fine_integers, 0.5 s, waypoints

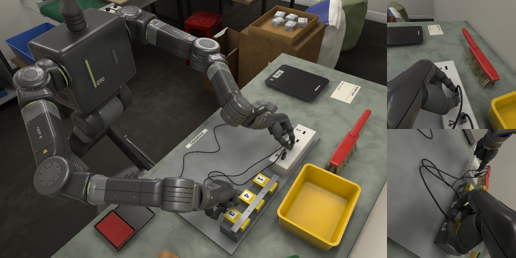R 633 -197 53, 31 1 -95, 8 100 3, 2, tips 19 34 106, 19 58 108, 7 44 64, -10 43 57, -22 42 52. L 711 98 80, 63 -9 -77, -12 -99 2, 3, tips 15 -33 124, 16 -58 126, 7 -45 64, -10 -43 57, -21 -42 52. Base. Camera 830 -561 790, -42 57 -71, 85 52 -8
63274,-19736,5324,1147,28269,295,180,1866,3425,10649,1903,5775,10762,661,4436,6369,-1040,4315,5670,-2216,4196,5174,71140,9782,7987,28923,-1602,10471,316,1458,-3345,12416,1553,-5847,12613,663,-4473,6408,-1034,-4277,5708,-2147,-4152,5172,0,0,0

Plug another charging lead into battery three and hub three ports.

64154,-19988,5241,982,28280,312,0,1947,5505,9342,2237,3777,9357,661,4538,6266,-1042,4316,5554,-2183,4199,5050,71192,9736,7132,29229,-1815,10596,0,1846,-6466,11007,2226,-2532,10929,663,-4470,6339,-1072,-4284,5698,-2144,-4178,5161,0,-2,0
